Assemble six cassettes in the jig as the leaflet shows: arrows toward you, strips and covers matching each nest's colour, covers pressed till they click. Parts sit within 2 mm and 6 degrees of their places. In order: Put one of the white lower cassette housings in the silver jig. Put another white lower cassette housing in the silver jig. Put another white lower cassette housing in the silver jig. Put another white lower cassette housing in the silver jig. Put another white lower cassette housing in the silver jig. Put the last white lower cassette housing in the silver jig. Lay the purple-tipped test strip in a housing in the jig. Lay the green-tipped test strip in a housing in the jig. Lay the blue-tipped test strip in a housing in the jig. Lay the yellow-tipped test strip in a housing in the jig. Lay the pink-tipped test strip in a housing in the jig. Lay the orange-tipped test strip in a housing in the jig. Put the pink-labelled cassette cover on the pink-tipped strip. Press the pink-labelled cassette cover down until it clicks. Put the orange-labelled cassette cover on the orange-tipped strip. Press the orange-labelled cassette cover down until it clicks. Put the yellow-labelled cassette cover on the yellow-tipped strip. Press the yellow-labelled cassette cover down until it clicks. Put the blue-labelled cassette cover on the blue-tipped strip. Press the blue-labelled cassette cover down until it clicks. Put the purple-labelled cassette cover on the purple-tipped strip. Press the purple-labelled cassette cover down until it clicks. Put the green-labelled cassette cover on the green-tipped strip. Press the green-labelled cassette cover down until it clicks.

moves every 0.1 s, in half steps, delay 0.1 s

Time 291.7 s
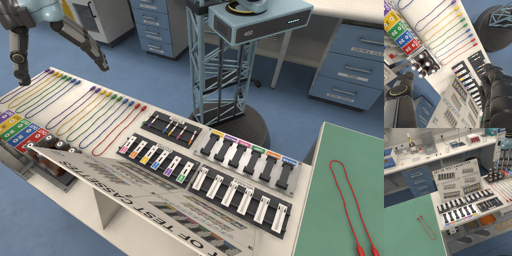C549 R418572364500600500592500539152t500408676i530590678m500590678r470590678e484456446

hold
Ri500503499r500503499
Ri500513494r500513494
Ri500520490r500520490
Ri500527483r500527483
Ri500521485r500521485
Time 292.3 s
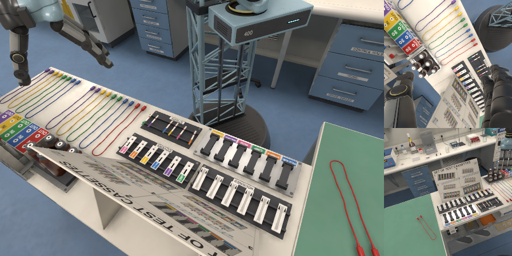C549 R418572364500600500592500539152t500408676i530606671m500590678r470606671e484456446

Ri500513490r500513490
Ri500507494r500507494
hold
hold
R513500498500502500500t500504500m500497500
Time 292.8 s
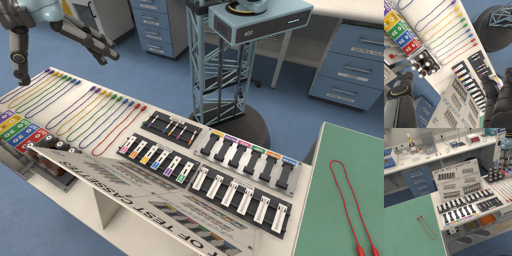C549 R418572364500600500592500539152t500407676i530624657m500590678r470624657e484456446

R532500494500506500500t500507500m500493500
R560500487500512500500t500510500m500490500
R587504482500518500500t500510499m500490499
R604506477500524498500t500509499m500490499
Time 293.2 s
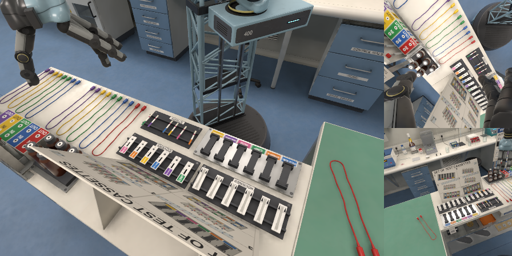C549 R424572363500600500594500535144t500415676i530625657m500582679r470625657e488454446

R612510477500528498500t500508500m500490500
R611514475498532498500t500507500m500490500
R611518473498532498500t500507500m500490500
R611522473501532496500t500507500m500489500
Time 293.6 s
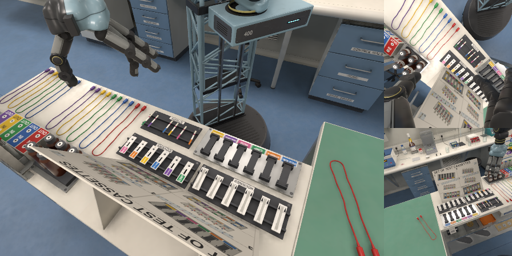C549 R446574358501600500599499516121t500425676i530625657m500569678r470625657e499449444

R609524472501534496500t500507500m500489500
R610528470501534496500t500508500m500489500
R608530470498534498500t500508500m500489500
R606536470498532498500t500509499m500489497
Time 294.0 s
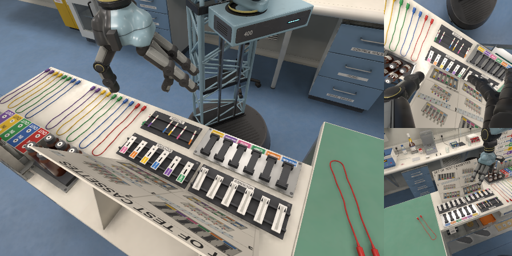C549 R469579352502600500600498491100t500433676i530625657m500556678r470625657e508447440

R604538469498532498500t500509500m500488492
R604540467499530496500t500509500m500489488
R606540466499530496500t500509500m500490486
R597538470500526498500t500509499m500491490e517508467
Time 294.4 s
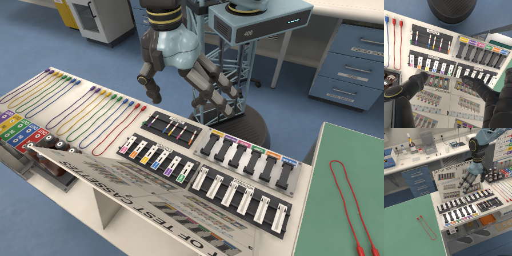C549 R490587345503600499595497468074t500442676i530625657m500540670r470625657e514447434

R585532474500522498500t500510495m500490495
R565524480498516498500t500511490m500490499
R545518486498510498500t500511486m500494500
R525508495t500510486m500494499
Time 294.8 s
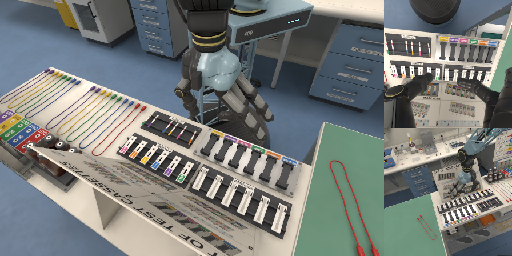C549 R508594340504600498588496453049t500455672i530625657m500528661r470625657e517448427

R509502498t500509491m500495499
Rt500508496
R500500500t500506499m500498500
Rt500505501
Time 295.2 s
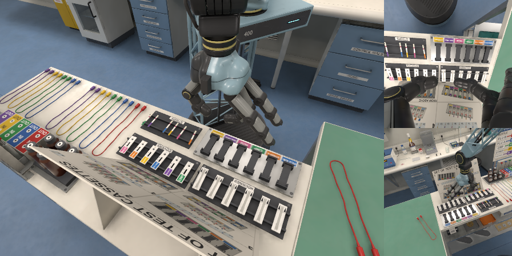C549 R511595339504600498587496451030t500468657i530625657m500522660r470625657e518449426

R500500500t500506501
hold
Rt500500499
Rt500502499i500498502m500495498r500498502
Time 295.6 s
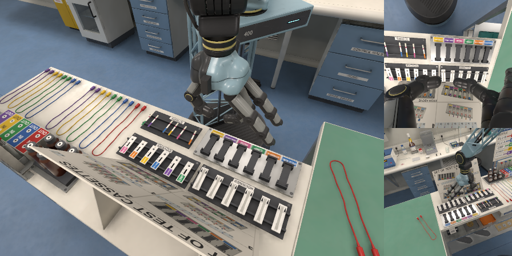C549 R511595339504600498587495451024t500474658i530625657m500521660r470625657e518449426

R493500493t500503500i500500501m500500501r500500501
R486500479t500503500i500499501m500497499r500499501
R471500460i500500499m500502501r500500499
R456500441500498500500t500501500i500501499r500501499
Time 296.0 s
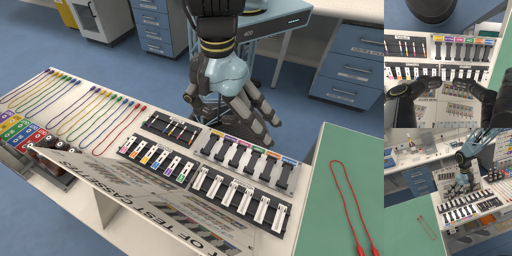C549 R510595337504600498587495451019t500476658i530624657m500519660r470624657e517450425

R450514431i500504496r500504496
R452536434500496500500i500503497r500503497
R466564453500494502500i500504497r500504497
R484586477i500504496r500504496
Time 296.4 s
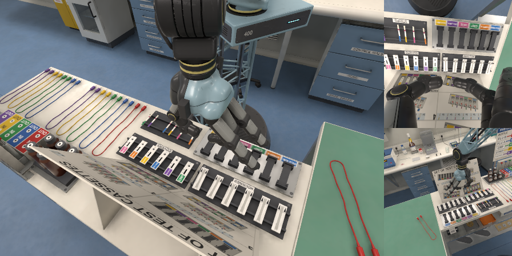C549 R501598324505600499588495453020t500477658i530622659m500520660r470622659e510457415

R499600496498496502500i500503497r500503497
R504602501498496500500i500501499r500501499
R502594502498496500500
R500580502
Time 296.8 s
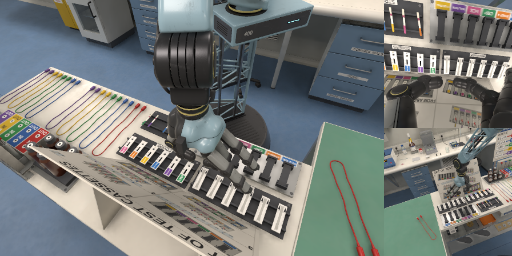C549 R499617321504600499590496456020t500477658i530625656m500520660r470625656e505467404

R502558502
R502538500
R502520500
hold
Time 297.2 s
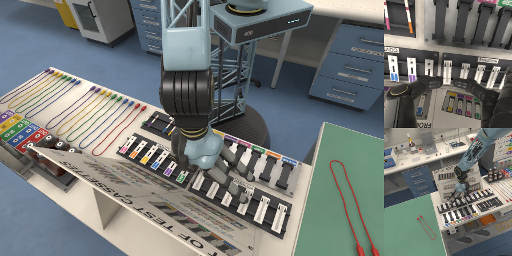C549 R499630321504600499590495457020t500477658i530625657m500520660r470625657e503473397

hold
hold
hold
R500512500
R500522500
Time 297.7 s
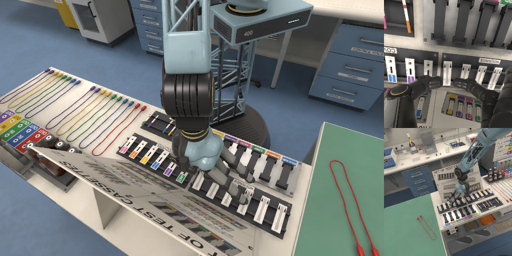C549 R499631321504600498590495457020t500477658i530625657m500520660r470625657e503474397

R500526500
R500520500
R500514500
R500508500
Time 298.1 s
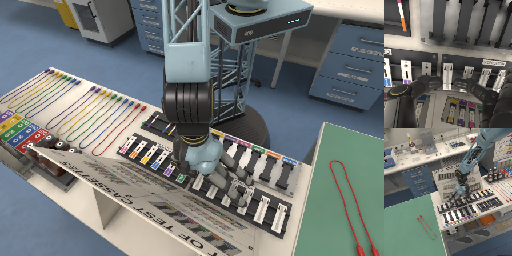C549 R499636321504600498590495457020t500477658i530625657m500520660r470625657e502476394

R500504500
hold
R502502500
hold
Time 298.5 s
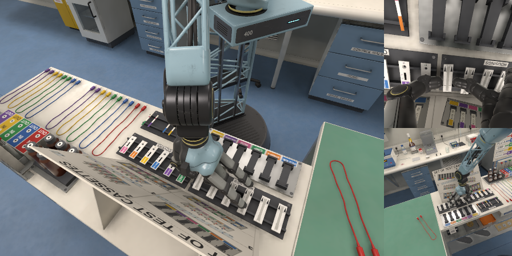C549 R499637321504600498590495457020t500477658i530625657m500520660r470625657e502477394

hold
hold
Rt500503500m500496500
Rt500505500m500495500
Rm500495500
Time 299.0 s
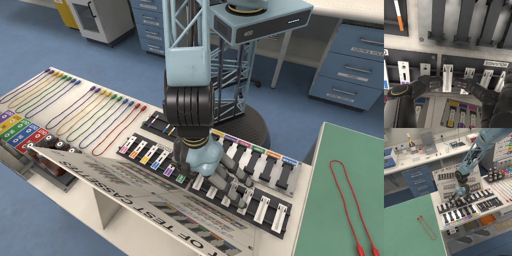C549 R499637321504600498590495457017t500478658i530625657m500519660r470625657e502477394

Rt500504500m500495500
Rt500499500m500499500
Rt500500499i500497503m500498498r500497503
Ri500494505r500494505
Rt500502499m500497499
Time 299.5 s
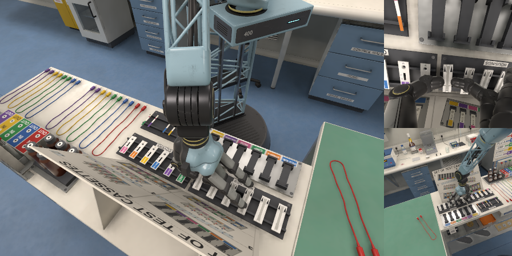C549 R499637321504600498590495457012t500480658i530624658m500516660r470624658e502477394

hold
Ri500497503r500496503
Ri500497502
hold
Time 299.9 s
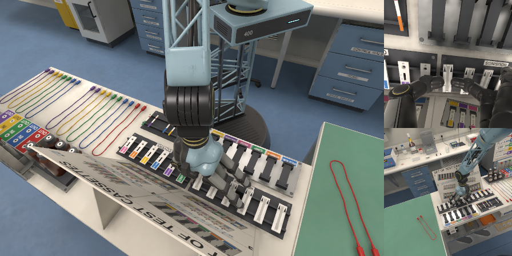C549 R499637321504600498590495457012t500480658i530619662m500516660r470618663e502477394

Ri500501499
R500496500
R500490500
R501478506
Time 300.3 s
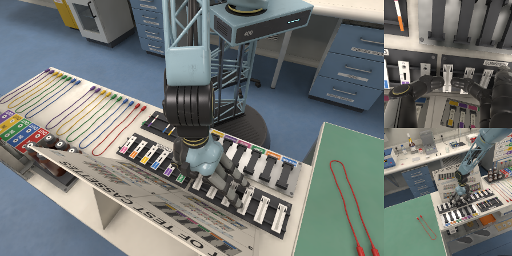C549 R499637321504600498590495457012t500480658i530615665m500516660r470616664e502477394

R503464515
R509462536500502500500
R520474565500506500500
R526488585500508500500
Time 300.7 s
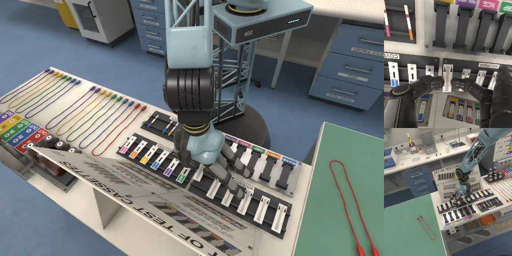C549 R500630326504600498590495456012t500480658i530616664m500516660r470616664e503472398

R527496593500508498500
R524500588500506498500
R522504576500504498500
R516508554
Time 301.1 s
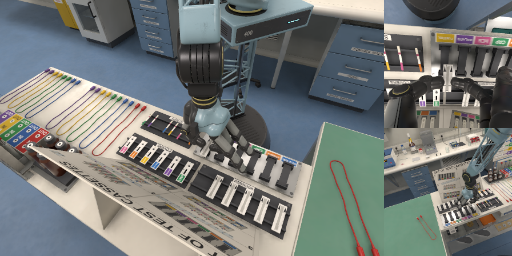C549 R505630345504600497587495451012t500480658i530616664m500516660r470616664e507463407

R510514532
R503512515
hold
hold
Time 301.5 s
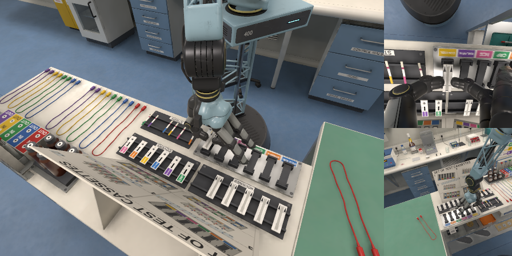C549 R507632351505600497587494451012t500480658i530616664m500516660r470616664e508462409

R500500500
hold
hold
hold
R500508500
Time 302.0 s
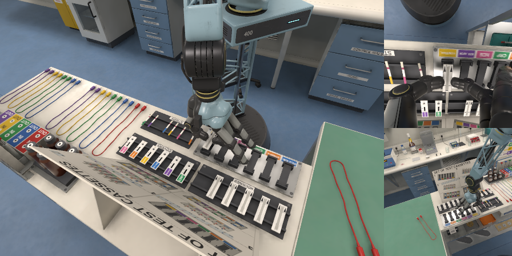C549 R507632351505600497587494451012t500480658i530616664m500516660r470616664e508462409

R500516500500502500500
R500520502
R500516502
R500512502
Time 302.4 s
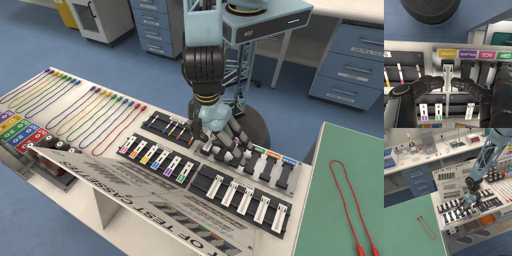C549 R507635351505600497586494450012t500480658i530616664m500516660r470616664e507463407

R500508500
hold
hold
hold
hold
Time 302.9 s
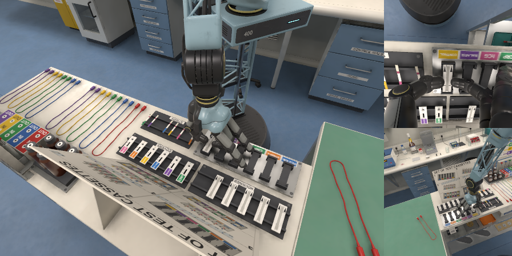C549 R507636351505600497586494450012t500480658i530616664m500516661r470616664e507465406

hold
Rt500501500i500502499m500499499
Rt500500499i500501500m500499500
Rt500499500m500501500
hold
Rt500498500m500502500r500501500
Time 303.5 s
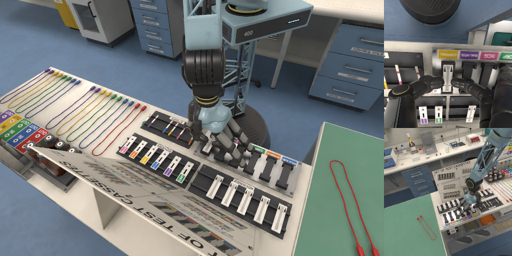C549 R507636351505600497586494450012t500480658i530618663m500516661r470616664e507465406

Rt500496500i500504497m500505500r500504497
Rt500497500i500506495r500506495
Ri500506495r500505496
Ri500504496r500503497
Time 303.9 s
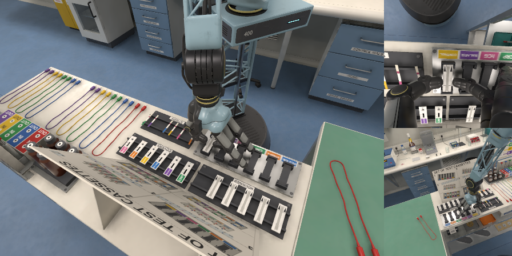C549 R507636351505600497586494450019t500477658i530620662m500520661r470618663e507465406

Ri500503497m500500499r500505496
hold
Ri500505496r500503497
hold
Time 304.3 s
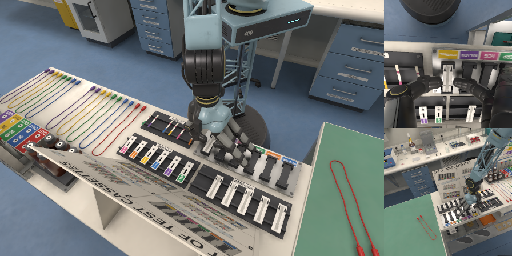C549 R507636351505600497586494450021t500476658i530621660m500521660r470623658e507465406

Ri500503497
Rt500501500
R500496500
R500490500
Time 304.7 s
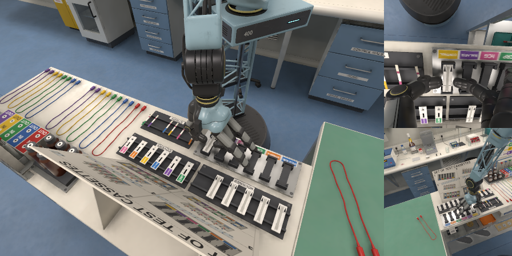C549 R507636351505600497586494450021t500476658i530625657m500521660r470624657e507465406

R500478492
R500466478
R501466451
R503480419
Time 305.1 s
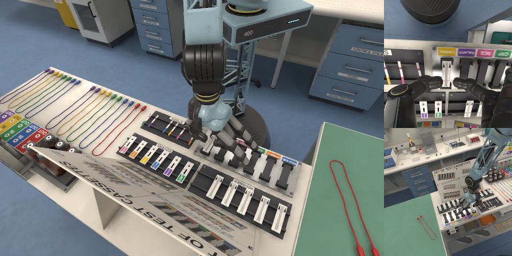C549 R507632349505600497586494450020t500477658i530625657m500521660r470624657e508463408

R506494397
R505500389
R504502397
R503506409
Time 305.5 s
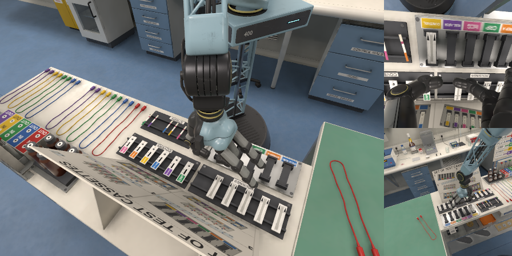C549 R508629330505600498586495450020t500477658i530625657m500521660r470624657e508468401

R503512433498498500500
R501516462
R501516486
hold
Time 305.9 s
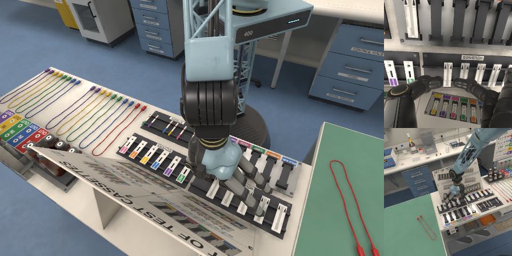C549 R509632315505600498587494451020t500477658i530625657m500521660r470624657e508475392

hold
hold
hold
hold
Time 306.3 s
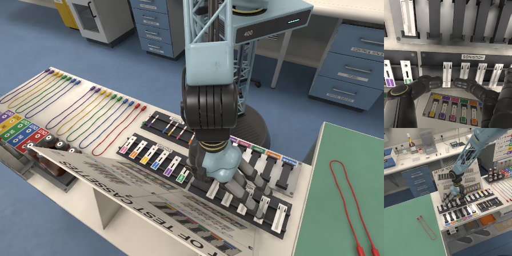C549 R509633315505600497587494451020t500477658i530625657m500521660r470624657e508476392

R500508500
R500516500
R500520500
R500516500
R500510500
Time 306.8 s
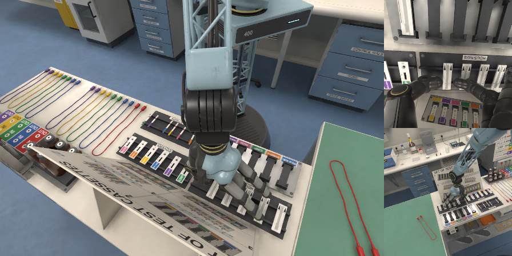C549 R508635315505600497587494451020t500477658i530625657m500521660r470624657e508477391

R500506500
hold
hold
R500500500
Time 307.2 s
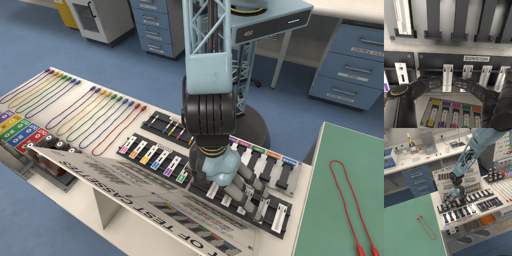C549 R508637315505600497587494451020t500477658i530625657m500521660r470624657e507478390

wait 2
Rt500503500m500497500
Rt500505500m500495500
hold
Rt500504500m500495500
Rt500498500m500499500
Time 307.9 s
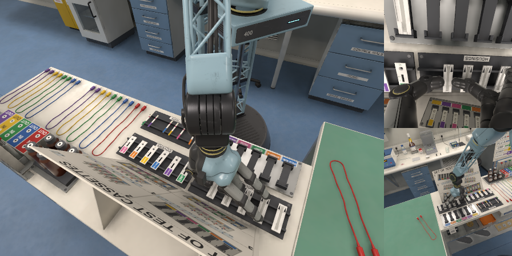C549 R508637315505600497587494451013t500481658i530625657m500517660r470624657e507478390

Rt500499500i500497502m500498499r500497502
Rt500499499i500495505r500496504
Rt500501499i500494505m500498499r500496504
Ri500495505r500496504
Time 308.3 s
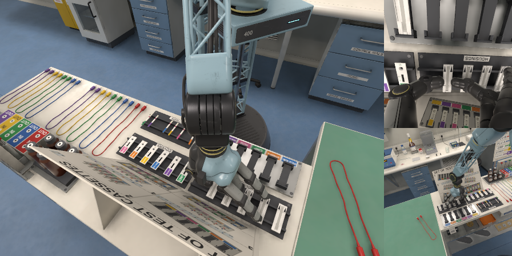C549 R508637315505600497587494451013t500480658i530622660m500516660r470622659e507478390

Ri500496503r500495504
Ri500497502r500497502
Ri500499501
Ri500499500r500499501
R500496500r500499501
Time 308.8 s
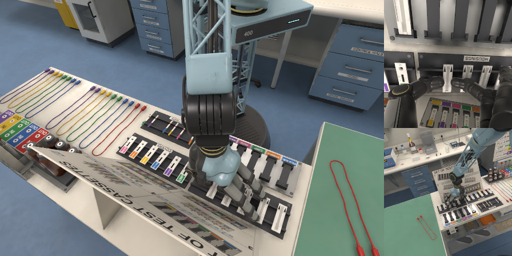C549 R508637315505600497587494451012t500480657i530617664m500516660r470617663e508478390

R500490500
R501478504
R505464515
R511462537
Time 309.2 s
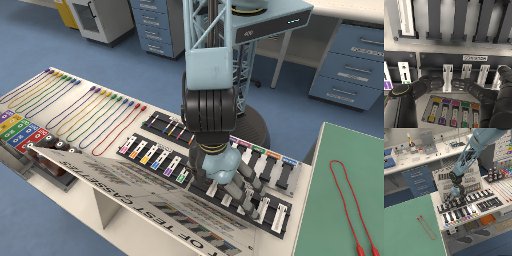C549 R509634315505600497587494451012t500480657i530615664m500516660r470616664e508477391

R520472567
R526488588
R528496597
R526500588
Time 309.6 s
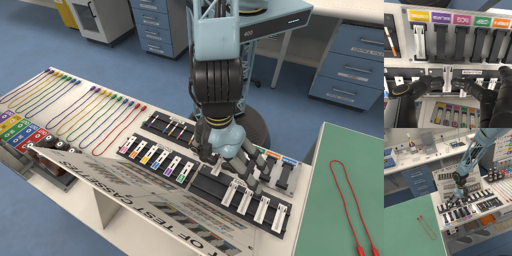C549 R513629330505600497587494451012t500480657i530615664m500516660r470616664e510468399

R522504576t500501500
R518508556
R512514535
R505512515
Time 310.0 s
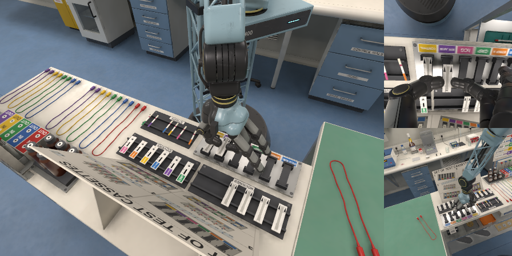C549 R517630344505600496587494451012t500480658i530615664m500516660r470616664e513462405

Rm500498499
hold
Rt500501500
hold
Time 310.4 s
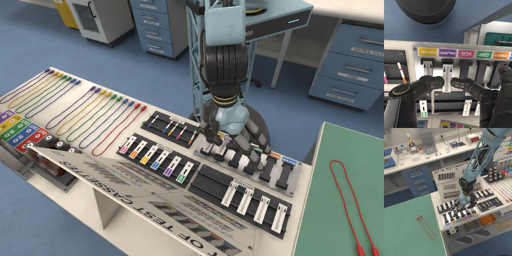C549 R517632345505600497587494451011t500480658i530615664m500515660r470616664e513463405

hold
R500510500
R500518500
R500520500
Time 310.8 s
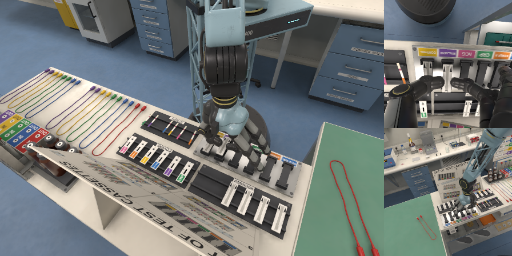C549 R517633345505600497587494451011t500481658i530615664m500515660r470616664e513463404

R500516500
R500510500
R500506500
hold
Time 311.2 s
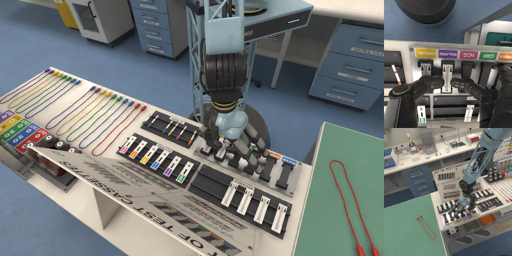C549 R517636345505600497587494451011t500481658i530615664m500515660r470616664e513465402

hold
R500502500
hold
R500500500
hold
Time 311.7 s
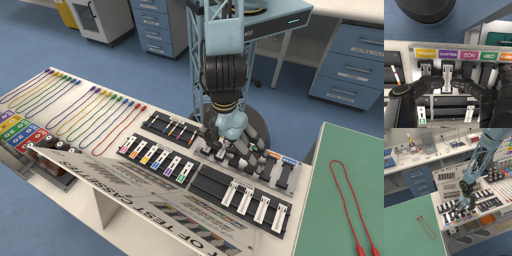C549 R517636345505600497587494451011t500481658i530615664m500515660r470616664e513465401

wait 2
Rm500499500
Rt500501500m500499500
Rt500499500m500501500
hold
Rt500498500m500502500
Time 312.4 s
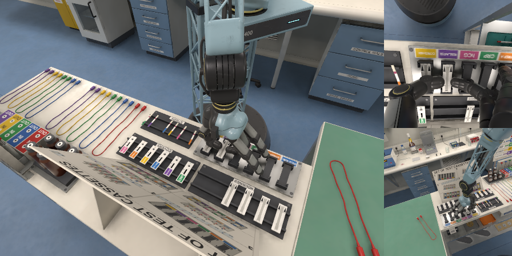C549 R517636345505600497587494451011t500481658i530615664m500515660r470616664e513465401

Rt500498500m500502500
Rt500497500i500504497m500504500r500503497
Ri500507495m500504500r500506495
Rr500507494
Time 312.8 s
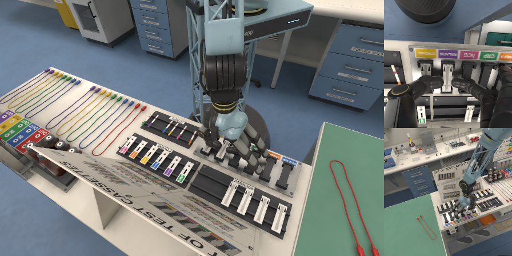C549 R517636345505600497587494451016t500478658i530616663m500518660r470616664e513465401

Ri500505496r500505496
Rr500503497
Ri500502498
hold
hold
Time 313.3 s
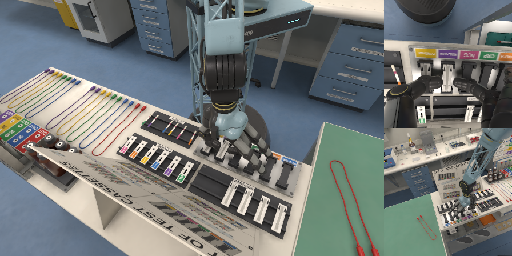C549 R517636345505600497587494451020t500477658i530624658m500521660r470624657e513465401

R500494500
R500484498
R500470488
R500462469r500501500
